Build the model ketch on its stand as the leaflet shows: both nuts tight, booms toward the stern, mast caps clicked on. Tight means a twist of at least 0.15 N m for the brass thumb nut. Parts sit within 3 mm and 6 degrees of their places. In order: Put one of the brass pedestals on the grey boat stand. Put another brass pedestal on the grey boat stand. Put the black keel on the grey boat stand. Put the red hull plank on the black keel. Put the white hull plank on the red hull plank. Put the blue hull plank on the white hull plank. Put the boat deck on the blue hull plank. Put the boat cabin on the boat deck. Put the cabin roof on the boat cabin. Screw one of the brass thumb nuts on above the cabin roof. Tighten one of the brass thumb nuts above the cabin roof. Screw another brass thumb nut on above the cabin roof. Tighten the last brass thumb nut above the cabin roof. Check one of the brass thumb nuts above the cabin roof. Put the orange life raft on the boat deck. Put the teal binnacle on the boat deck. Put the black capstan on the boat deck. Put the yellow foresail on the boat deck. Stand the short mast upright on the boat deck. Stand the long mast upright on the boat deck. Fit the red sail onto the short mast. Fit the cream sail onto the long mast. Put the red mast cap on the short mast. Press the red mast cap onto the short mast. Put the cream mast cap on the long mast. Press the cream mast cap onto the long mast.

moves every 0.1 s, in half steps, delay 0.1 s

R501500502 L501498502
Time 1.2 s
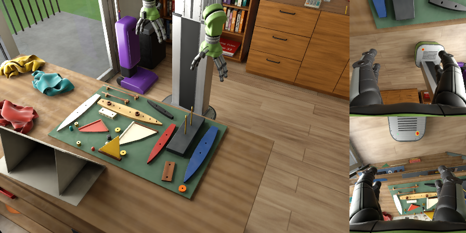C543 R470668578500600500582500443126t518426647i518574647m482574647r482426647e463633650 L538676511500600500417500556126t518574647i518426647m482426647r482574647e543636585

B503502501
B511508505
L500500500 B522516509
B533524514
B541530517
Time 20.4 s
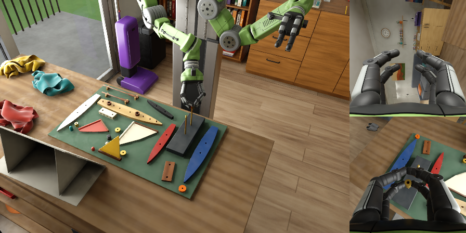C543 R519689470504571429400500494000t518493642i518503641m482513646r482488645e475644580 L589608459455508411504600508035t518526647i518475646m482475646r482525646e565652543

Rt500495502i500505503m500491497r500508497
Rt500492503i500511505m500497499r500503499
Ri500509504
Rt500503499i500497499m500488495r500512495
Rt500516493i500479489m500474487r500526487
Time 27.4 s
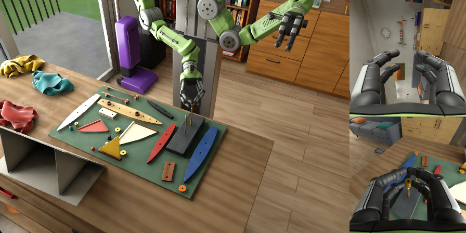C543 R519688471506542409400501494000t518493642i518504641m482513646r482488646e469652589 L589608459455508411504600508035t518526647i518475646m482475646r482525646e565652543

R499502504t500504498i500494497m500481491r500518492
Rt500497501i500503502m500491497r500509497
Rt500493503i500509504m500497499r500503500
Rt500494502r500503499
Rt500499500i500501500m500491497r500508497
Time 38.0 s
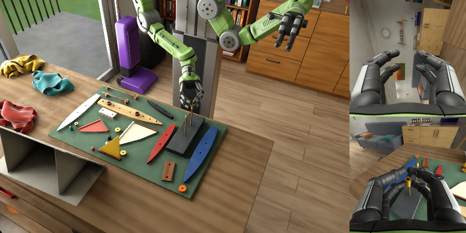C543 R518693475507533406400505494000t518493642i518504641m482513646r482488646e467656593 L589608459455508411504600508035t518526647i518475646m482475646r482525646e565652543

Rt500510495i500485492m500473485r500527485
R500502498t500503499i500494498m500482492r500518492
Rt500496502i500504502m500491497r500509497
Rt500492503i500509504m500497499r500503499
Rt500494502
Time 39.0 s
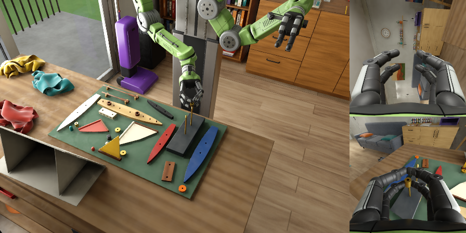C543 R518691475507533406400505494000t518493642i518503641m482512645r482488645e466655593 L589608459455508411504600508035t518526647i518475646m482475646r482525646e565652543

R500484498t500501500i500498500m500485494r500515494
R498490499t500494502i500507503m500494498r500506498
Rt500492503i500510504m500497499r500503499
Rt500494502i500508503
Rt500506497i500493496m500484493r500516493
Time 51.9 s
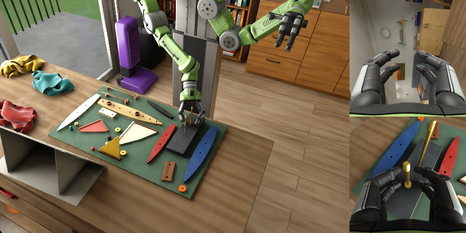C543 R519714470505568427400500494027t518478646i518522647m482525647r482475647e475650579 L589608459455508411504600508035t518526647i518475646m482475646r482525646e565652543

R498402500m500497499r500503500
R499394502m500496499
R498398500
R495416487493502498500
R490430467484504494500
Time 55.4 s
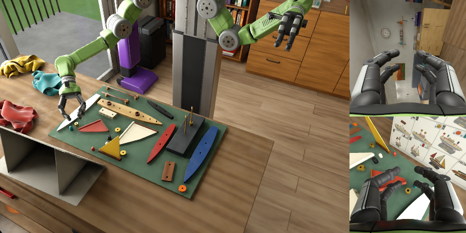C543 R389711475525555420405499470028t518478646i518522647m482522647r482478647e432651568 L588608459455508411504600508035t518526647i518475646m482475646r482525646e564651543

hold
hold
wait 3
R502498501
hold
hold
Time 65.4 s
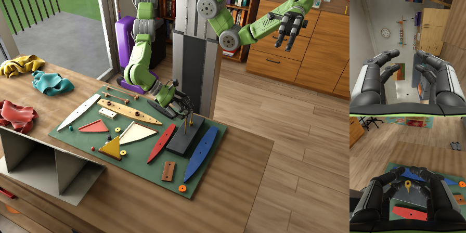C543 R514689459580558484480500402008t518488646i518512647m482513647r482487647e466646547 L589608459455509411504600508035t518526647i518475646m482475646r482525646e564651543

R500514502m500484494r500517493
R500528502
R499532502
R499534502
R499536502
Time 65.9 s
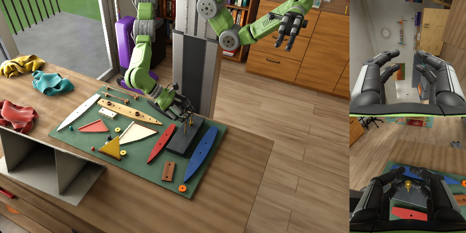C543 R514695459580558484480500402008t518488646i518512647m482513647r482488647e466646546 L589608459455509411504600508035t518526647i518475646m482475646r482525646e564651543

R499534502
R499532502m500483493
R499534504
R499534502
R499536502
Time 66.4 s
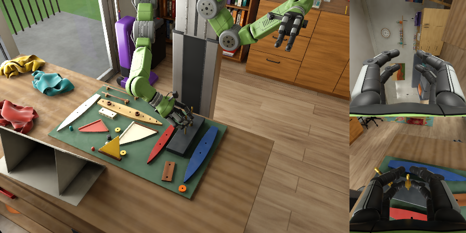C543 R514705459580558484480500402008t518488646i518512647m482513647r482488647e465646543 L589608459455509411504600508035t518526647i518475646m482475646r482525646e564651543

R499534502m500482493
R499534502500500502500
R499528504r500517493
R499520504m500482492
R499510502
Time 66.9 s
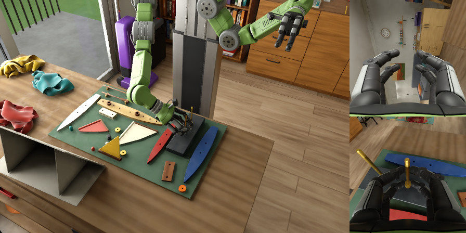C543 R514714459579559484481500402008t518488646i518512647m482513647r482487647e465645539 L589608459455509411504600508035t518526647i518475646m482475646r482525646e564651543

hold
hold
hold
Rt500497500i500503500m500485492r500515493
Rt500492500i500508500m500491493r500509494
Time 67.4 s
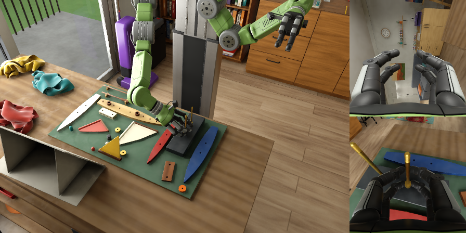C543 R514715459579559484480500402009t518487647i518512647m482513647r482487647e465645539 L589608459455508411504600508035t518526647i518475646m482475646r482525646e564651543

Rt500493500m500492494r500507494
Rm500493495r500506495
Rm500494496r500505496
Rm500495497r500504497
Rm500496498r500502498
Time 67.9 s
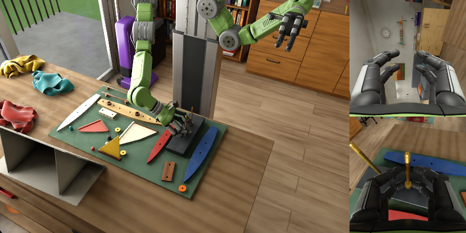C543 R514715459579559484480500402024t518480647i518520647m482514644r482487644e466645539 L589608459455509411504600508035t518526647i518475646m482475646r482525646e564651543

Rm500497498r500501499
Rm500498499r500499500
Rm500499500r500499501
Rm500500501r500498501
Rm500501501r500498502
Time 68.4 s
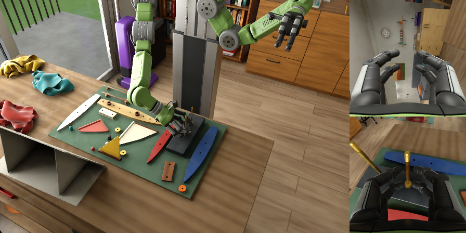C543 R513715459579559484480500402024t518480647i518520647m482515644r482485644e465645539 L589608459455508411504600508035t518526647i518475646m482475646r482525646e564651543

Rm500502501r500496502
R500488502t500495500i500505500m500508501r500491502
R500468502m500509502
R500440502
R499412504
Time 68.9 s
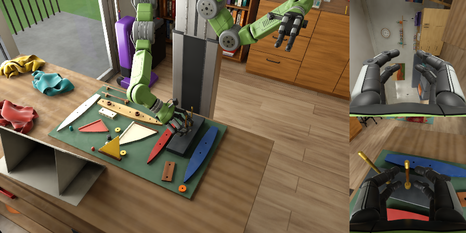C543 R514708459579559484480500402033t518475647i518524647m482523647r482476647e466646542 L589608459455509411504600508035t518526647i518475646m482475646r482525646e564651543

R499396504
R500394502
R498408500500502490500
R495432497499510471500
R492450494499518453500
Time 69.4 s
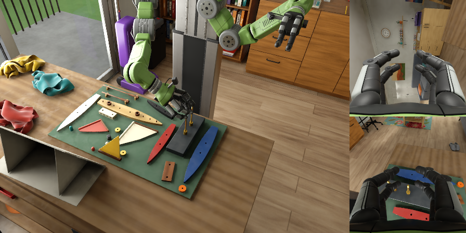C543 R513683459583552480477501403033t518475647i518525647m482524647r482475647e465646548 L589608459455508411504600508035t518526647i518475646m482475646r482525646e564651543

R490454492500526438500
R488454495500530430500
R487456499499532428500
R486458501500536430500
R480462501500538430500
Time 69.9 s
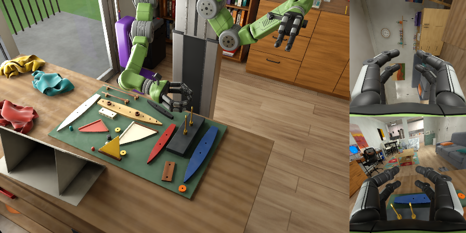C543 R511670456590498456457521412034t518475647i518525647m482524647r482475647e463653559 L589608459455509411504600508035t518526647i518475646m482475646r482525646e564651543

R474470504500540430500
R465478506502542432500
R455488511502544432500
R448496515501548436500
R440504516504552439500
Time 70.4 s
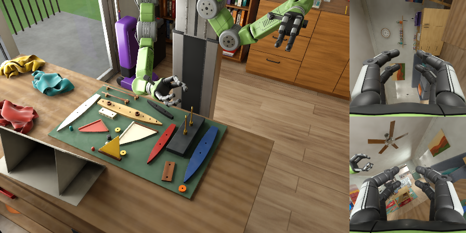C543 R500662457551453428450552431034t518475647i518525647m482524647r482475647e467660573 L589608459455509411504600508035t518526647i518475646m482475646r482525646e564651543

R433508520504556441500
R427512522505558445500
R425514520510558446500
R424516518512558446500
R426516516516558447500
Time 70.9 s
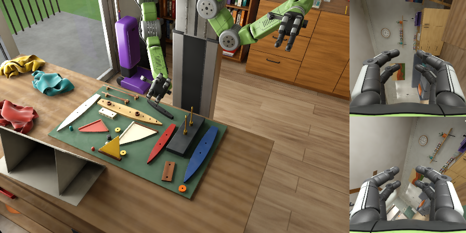C543 R479664461483449416456580460034t518475647i518525647m482524647r482475647e470662581 L589608459455508411504600508035t518526647i518475646m482475646r482525646e564651543

R433516512520556446500
R441522512525550442500
R453528511531544441500
R465532510534538438500
R478538510538530437500
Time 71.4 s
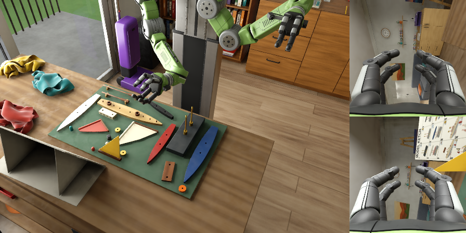C543 R463671465432492428494600494034t518475647i518525647m482524647r482475647e474658578 L589608459455508411504600508035t518526647i518475646m482475646r482525646e564651543

R491546513542522436500
R502550518545516438500
R512554524547508439500e501488485 Le500498500
R520562532549502441500
R527568545552496442500
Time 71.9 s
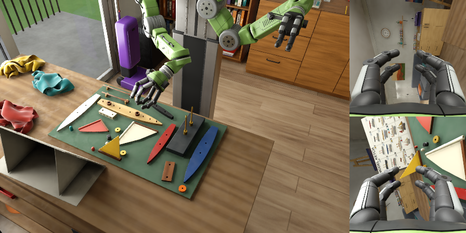C543 R465688470438558447549581532034t518475647i518525647m482524647r482475647e474654575 L589608459455509411504600508035t518526647i518475646m482475646r482525646e564651543

R534570558552492444500
R539568567551488449500
R539566575548486453500
R538562579545488456500
R535550576540490462500
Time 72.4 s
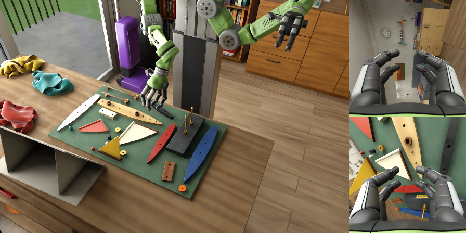C543 R477707489479595479570530565034t518475647i518525647m482524647r482475647e471653577 L589608459455508411504600508035t518526647i518475646m482475646r482525646e564651543

R531540569533490467500
R524530556527492475500
R514522542519496483500
R509512527512498491500
R503506512505500497500
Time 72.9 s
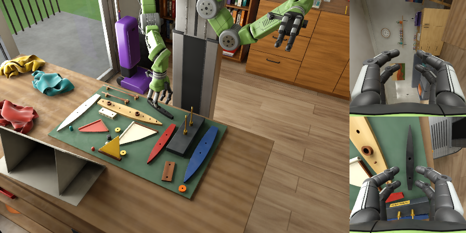C543 R483714503500600500569501573034t518475647i518525647m482524647r482475647e469653579 L589608459455508411504600508035t518526647i518475646m482475646r482525646e564651543

hold
hold
hold
hold
R499516502
R499534502
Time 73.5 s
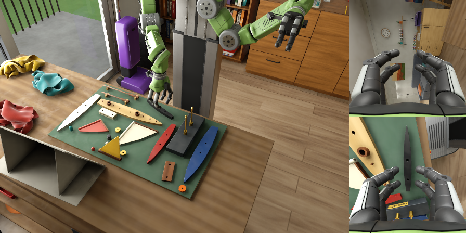C543 R484716503500600500569500572034t518475647i518525647m482524647r482475647e469653579 L589608459455508411504600508035t518526647i518475646m482475646r482525646e564651543

R499538502
R499534502
R499528502
R499520502
R499510502
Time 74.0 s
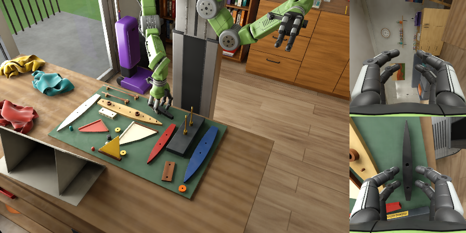C543 R483725503500600501569500572034t518475647i518525647m482524647r482475647e469655578 L589608459455509411504600508035t518526647i518475646m482475646r482525646e564651543

hold
hold
Rt500503500i500496500m500496500r500503500
Rt500508500i500491500m500491500r500509500
Rt500507500i500494500m500495500r500506500
Rt500507498i500489497m500489497r500510497
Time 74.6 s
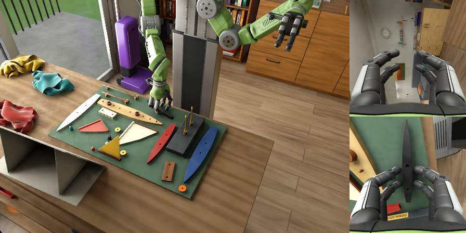C543 R483725503500600500569500572020t518482647i518518647m482518647r482482647e469656578 L589608459455508411504600508035t518526647i518475646m482475646r482525646e564651543

Rt500514494i500478490m500478490r500521491
Rt500522490i500468483m500468483r500531484
Rt500522489i500469483m500468483r500532483
Ri500470484m500469484
hold
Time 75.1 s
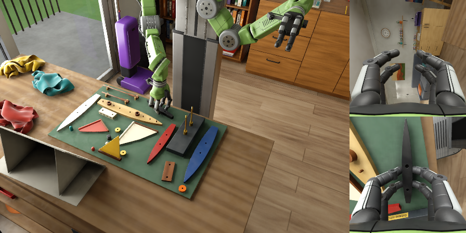C543 R483725503500600500569500572015t518484645i518515645m482515645r482484645e469656578 L589608459455508411504600508035t518526647i518475646m482475646r482525646e564651543

Rt500521490
Ri500469484
R500496502
R500478502
R501458498500496500500
R513444485500474500500
